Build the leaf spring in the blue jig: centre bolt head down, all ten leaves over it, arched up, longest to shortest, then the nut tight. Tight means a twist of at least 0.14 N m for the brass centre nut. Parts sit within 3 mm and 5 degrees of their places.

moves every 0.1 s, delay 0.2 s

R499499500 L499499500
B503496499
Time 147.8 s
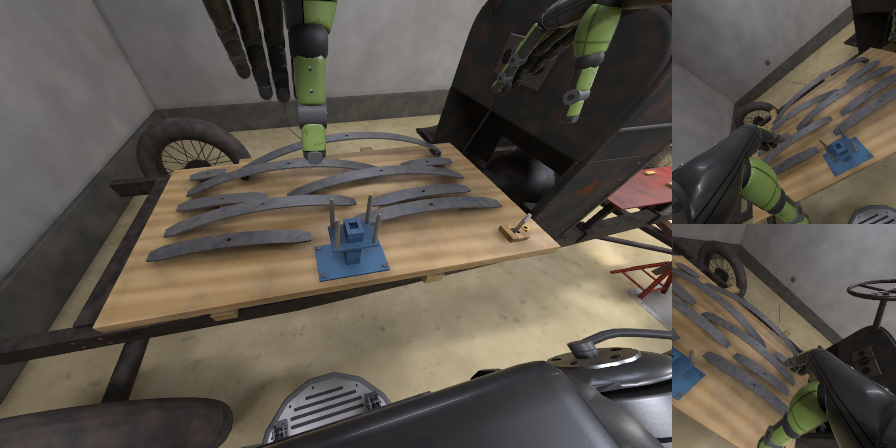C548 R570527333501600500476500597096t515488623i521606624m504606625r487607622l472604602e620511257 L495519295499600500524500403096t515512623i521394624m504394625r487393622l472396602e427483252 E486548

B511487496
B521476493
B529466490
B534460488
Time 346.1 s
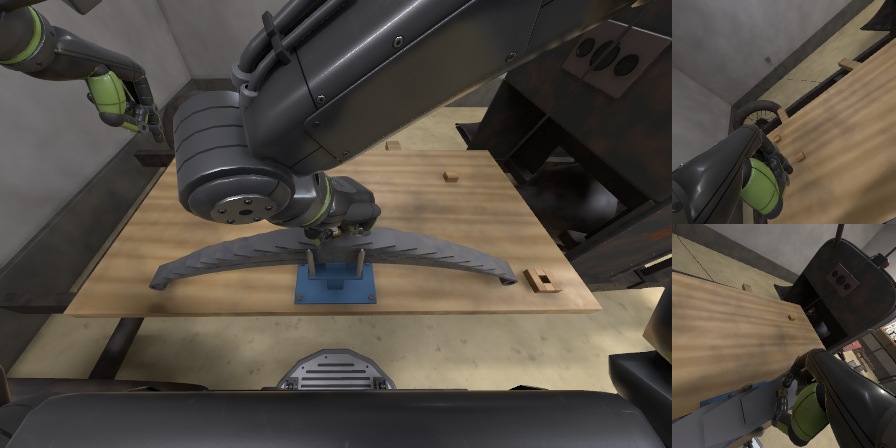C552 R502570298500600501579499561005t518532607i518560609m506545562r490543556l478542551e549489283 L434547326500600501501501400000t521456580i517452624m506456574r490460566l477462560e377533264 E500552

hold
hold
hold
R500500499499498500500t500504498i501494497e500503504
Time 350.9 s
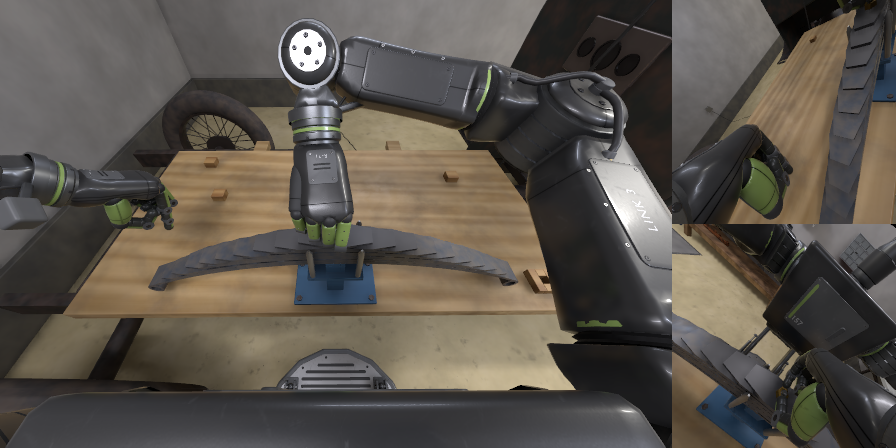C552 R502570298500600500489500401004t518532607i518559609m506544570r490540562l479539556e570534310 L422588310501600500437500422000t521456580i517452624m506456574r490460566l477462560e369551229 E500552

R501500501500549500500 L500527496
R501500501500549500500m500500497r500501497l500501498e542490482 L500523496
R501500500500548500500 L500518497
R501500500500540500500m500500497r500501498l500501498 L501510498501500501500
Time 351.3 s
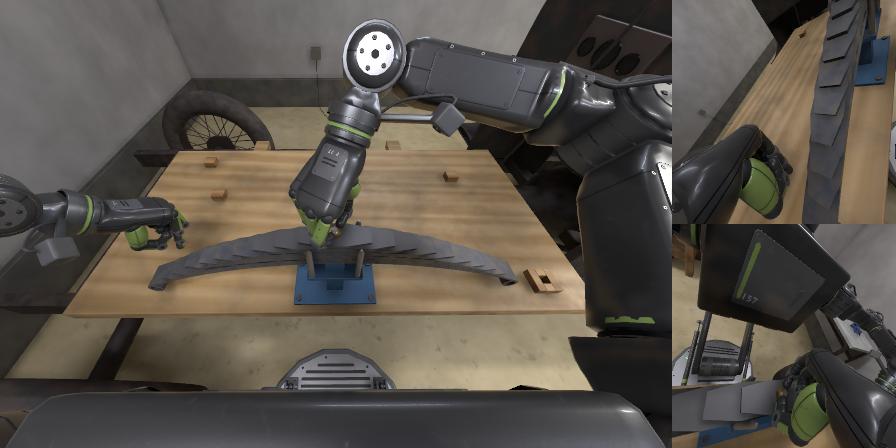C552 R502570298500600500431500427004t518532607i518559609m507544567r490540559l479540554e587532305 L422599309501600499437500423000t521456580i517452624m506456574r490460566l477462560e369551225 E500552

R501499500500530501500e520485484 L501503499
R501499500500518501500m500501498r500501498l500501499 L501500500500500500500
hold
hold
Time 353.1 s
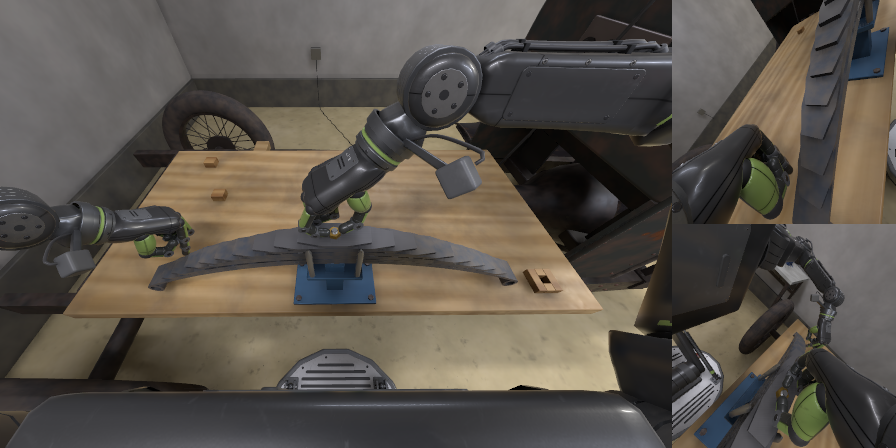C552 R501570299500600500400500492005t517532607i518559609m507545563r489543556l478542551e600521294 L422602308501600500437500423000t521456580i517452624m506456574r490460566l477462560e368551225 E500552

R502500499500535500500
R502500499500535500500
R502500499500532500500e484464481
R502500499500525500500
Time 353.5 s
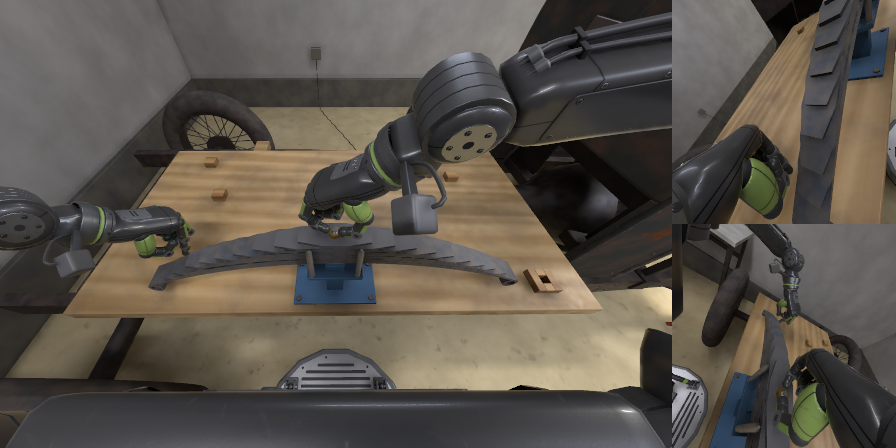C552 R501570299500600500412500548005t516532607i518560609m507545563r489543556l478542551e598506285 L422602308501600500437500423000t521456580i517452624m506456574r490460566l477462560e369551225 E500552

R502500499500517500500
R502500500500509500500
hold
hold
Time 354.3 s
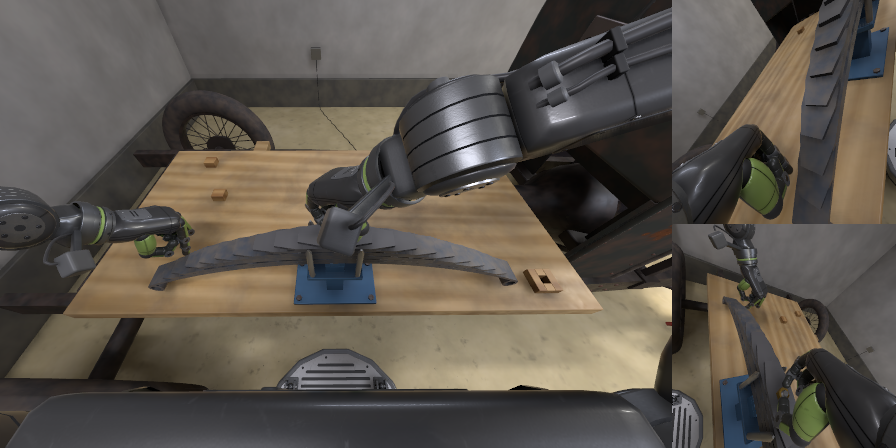C552 R501570299499600500433500574005t514532607i518560609m507545563r489543556l478542551e590495280 L422602308501600500436500423000t521456580i517452624m506456574r490460566l477462560e369551225 E500552

R503501500500531499500
R504501500500523499500t509521486e473485491
R504501500500513499500e483491493
Re493497498
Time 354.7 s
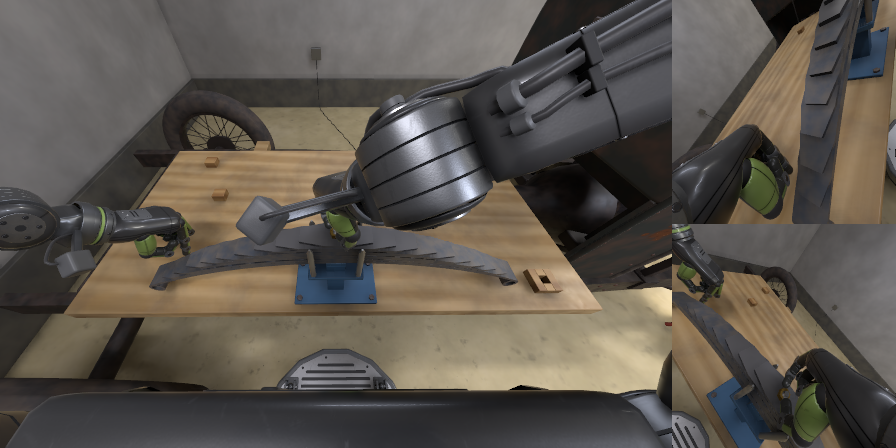C552 R501570299499600500469499595005t510533607i519560609m507545563r489543556l478542551e578486275 L423602308501600500437500423000t521456580i517452624m506456574r490460566l477462560e369551226 E500552

hold
hold
R505501500500492500500t509517490i503483489 L501499495
R505500500500482500500t503506497i500494497 L501499491
R505500500499478500500t499499500i500501500 L502499489e503503487
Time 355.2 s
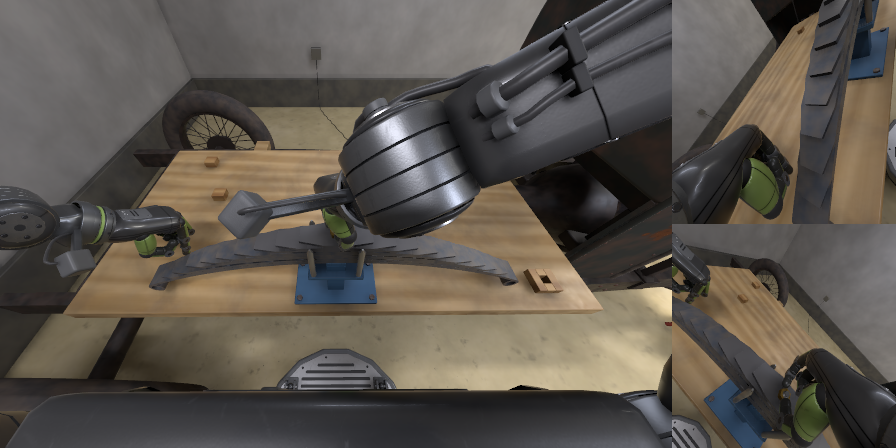C552 R502570299500600501467499594005t512532608i519560609m507545563r489543556l478542551e579486275 L423602308501600500436500423000t521456580i517452624m506456574r490460566l477462560e369551225 E500552

R504500500499478500500t498496501i500503500e522515508 L502499489e502504487
R503499500500481500500t497494501i500505500e518512506 L501499490
R501499500500485500500t501492499i499510498m500499505r500498504l501498503 L501499491
R500499500500490500500t504495498i499508498m500498507l501497505 L500500492
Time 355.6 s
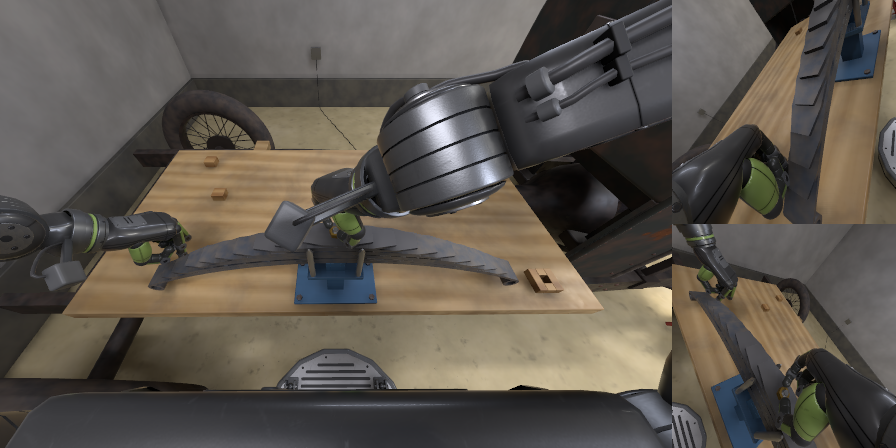C552 R502570299500600500442500581009t511530608i518563609m507545563r489543556l478542551e588493278 L422601303500600500437500423000t521456580i517452624m506456574r490460566l477462560e369552219 E500552

R500497500500494501500t505497499i499504499m500498507r500498507l500499503 L500500493i500502499
R500494500500497501500m500500506r500500504l501499505 Li500502499
R501491499t502500500i500499500m500500505r500500504
R501493499l501499504 Li501505499
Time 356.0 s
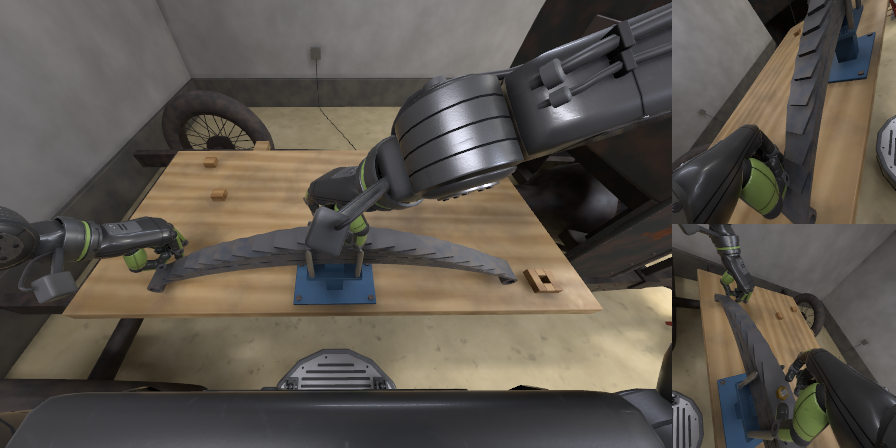C552 R502569299500600500431500572018t516524607i517571608m507543571r490541562l478540555e591495279 L422601301501600500437501423000t521456580i516447626m506456574r490460566l477462560e370552217 E500552

Rr500500502 Li501506499
hold
Rr500499501
Li501509497
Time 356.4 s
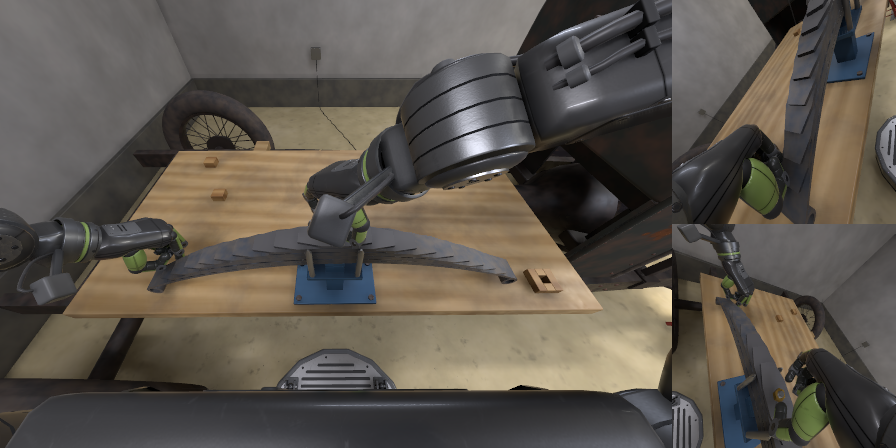C552 R502567298500600500431500572017t516524607i517570608m506543574r490541565l479539559e592495279 L422601301501600500437501423000t521456580i516447626m506456574r490460566l477462560e370552217 E500552

R501498499r500499501 L501499499i502509497
R501491499 L501497506i502509497
R503483501 L501492514i502509497
R511476505500502500500e513499488 L500477517
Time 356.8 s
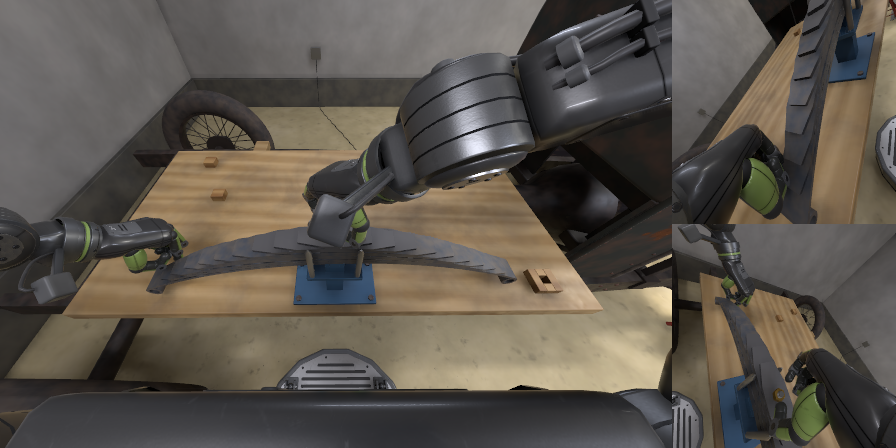C552 R502566298500600500431500572017t517524606i517570608m506543574r490540566l479539559e592495278 L422601302501600500437500423000t521456580i518453624m506456574r490460566l477462560e369552219 E500552

R521473511500504500500 L501462516i500502499
R532478516500506500500 L500453511i499499500
R540486521500508500500 L497449508
R543490522500509500500e530517484 L491449512
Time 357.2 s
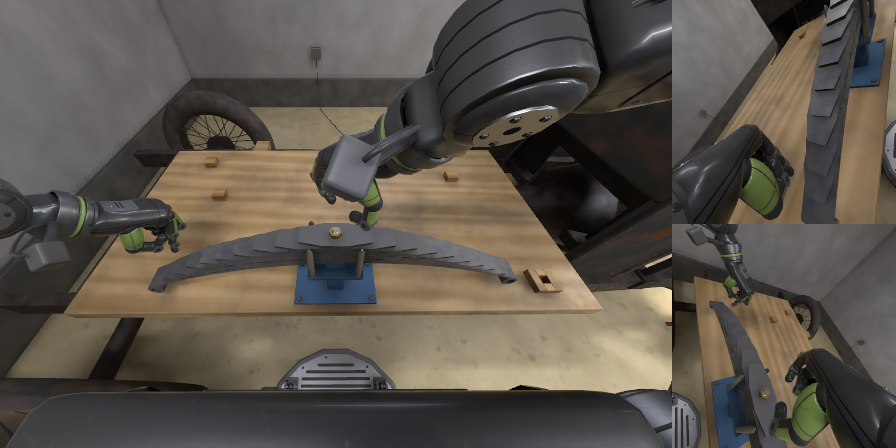C552 R510556303500600500435500576017t517524606i517570608m506543574r490540566l479539559e602498273 L422587309500600500437500423000t521457580i518456623m506456574r490460566l477462560e369551227 E500552

R543490522500508500500e527516483 L486452517i500498501
R542489522501508499500 L483456520
R542490522501508499500 L483461521
R542490522500508499500 L487470517i499498501
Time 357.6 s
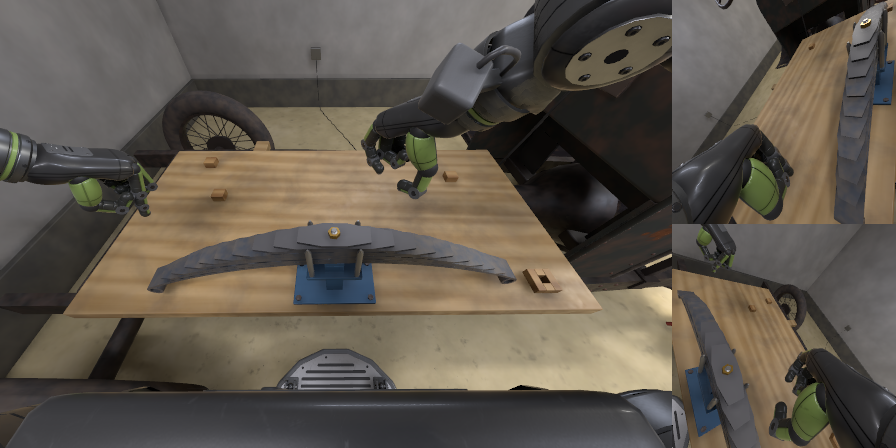C552 R529552313499600500445500584017t517524606i517570608m506543574r490540566l479539559e614506266 L416566315501600500437500423000t521456580i518455624m506456574r490460566l477462560e368548237 E500552

R542490522500509499500 L492479511i499498501
R541490521500508500500 L496489505
R537490519500507500500e509510490
R528493514500506499500
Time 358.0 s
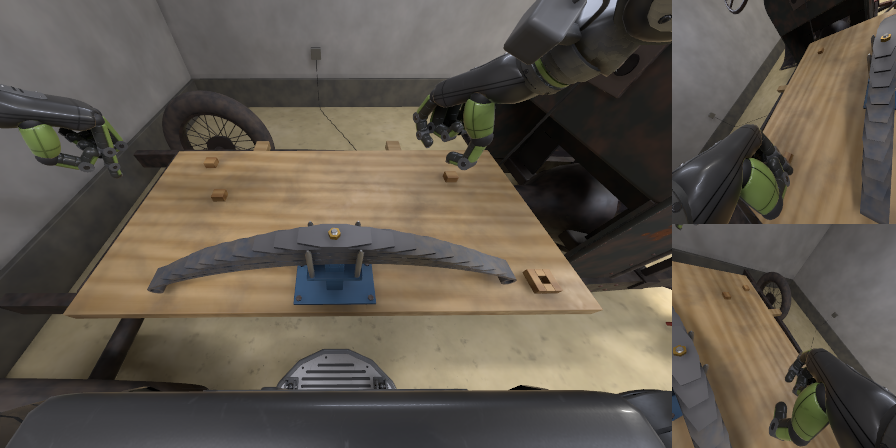C552 R545548321500600500455500589017t517524606i517570608m506543574r490540566l479539559e622514261 L411557321501600500437500423000t521456580i517453624m506456574r490460566l477462560e369546244 E500552

R519495509501504499500
R510497504
hold
R500499500
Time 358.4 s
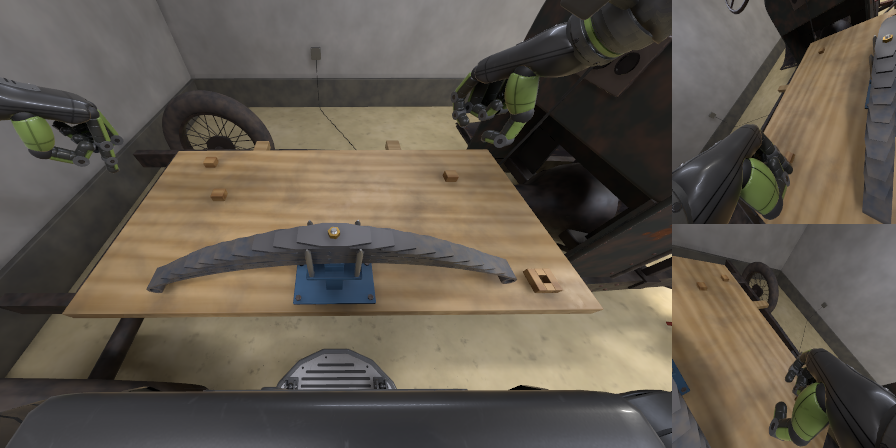C552 R556545327500600500462500592017t517524606i517570608m506543574r490540566l479539559e624516259 L411556321500600500437500423000t521456580i517452624m506456574r490460566l477462560e369546244 E500552

hold
hold
hold
hold
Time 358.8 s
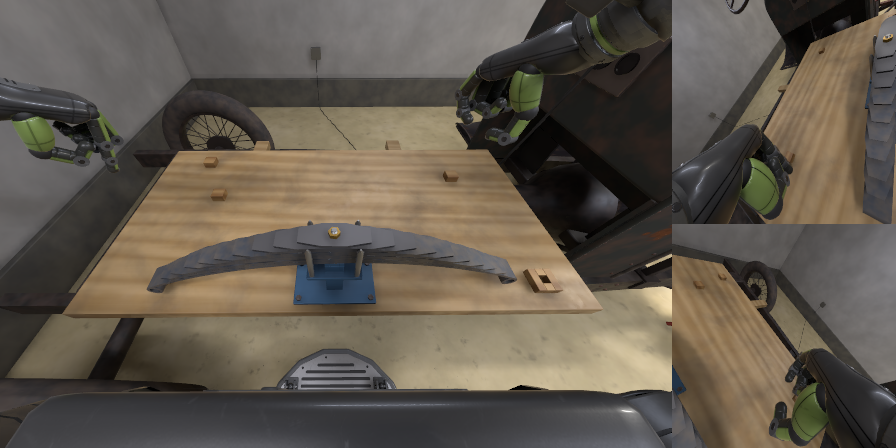C552 R556545327500600500462500592017t517524606i517570608m506543574r490540566l479539559e624515259 L411556321500600500437500423000t521456580i517452624m506456574r490460566l477462560e369546244 E500552

R500500500
hold
hold
hold
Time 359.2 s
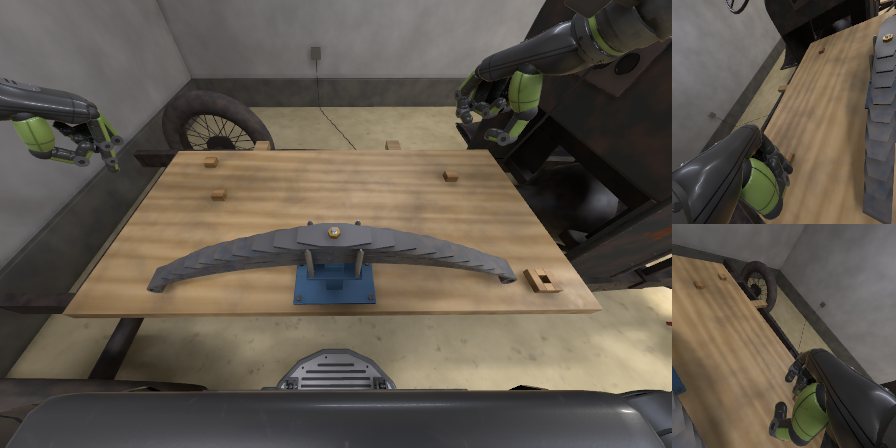C552 R556545327500600500462500592017t517524606i517570608m506543574r490540566l479539559e623515259 L411556321500600500437500423000t521456580i517452624m506456574r490460566l477462560e369546244 E500552

hold
hold
hold
hold
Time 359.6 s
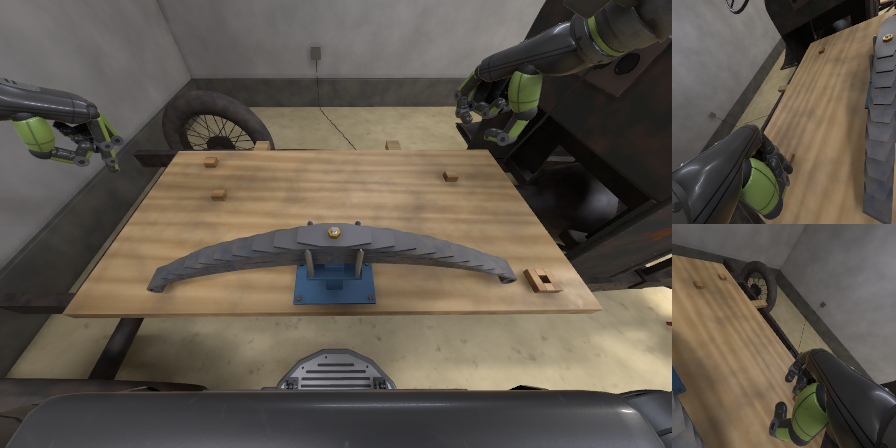C552 R556545327500600500462500592017t517524606i517570608m506543574r490540566l479539559e623515259 L411556321500600500437500423000t521456580i517452624m506456574r490460566l477462560e369546244 E500552

done
